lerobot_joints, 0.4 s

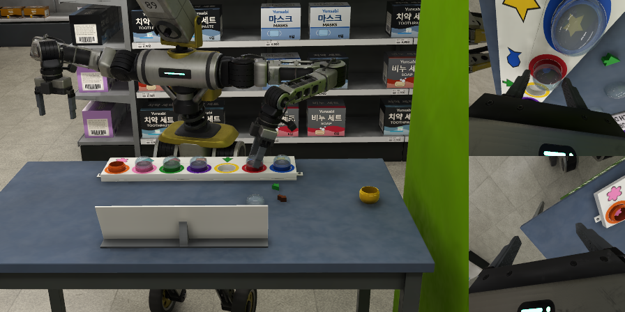R joints 142 77 -124 122 -72 99 -134, 331 -330 173, 0 0 -100, 4 100 0, 110. L joints 92 108 -97 137 98 -71 -37, 268 324 53, 15 -30 -94, 90 44 0, 64. Torso joints 367. Base. Camera 1926 822 779, -88 -30 -38, -31 95 -2
{"right_j1.pos": 142.2, "right_j2.pos": 77.0, "right_j3.pos": -123.8, "right_j4.pos": 122.0, "right_j5.pos": -72.1, "right_j6.pos": 99.1, "right_j7.pos": -134.5, "right_grip.pos": 100, "left_j1.pos": 91.9, "left_j2.pos": 108.0, "left_j3.pos": -96.8, "left_j4.pos": 137.2, "left_j5.pos": 97.7, "left_j6.pos": -70.9, "left_j7.pos": -36.6, "left_grip.pos": 58, "t1.pos": 367.1, "forward.pos": 0.0, "left.pos": 0.0, "turn_left.pos": 0.0}

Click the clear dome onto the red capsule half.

{"right_j1.pos": 142.2, "right_j2.pos": 77.0, "right_j3.pos": -123.8, "right_j4.pos": 122.0, "right_j5.pos": -72.1, "right_j6.pos": 99.1, "right_j7.pos": -134.4, "right_grip.pos": 100, "left_j1.pos": 92.9, "left_j2.pos": 97.5, "left_j3.pos": -88.3, "left_j4.pos": 139.1, "left_j5.pos": 95.7, "left_j6.pos": -87.7, "left_j7.pos": -22.1, "left_grip.pos": 58, "t1.pos": 367.1, "forward.pos": 0.0, "left.pos": 0.0, "turn_left.pos": 0.0}
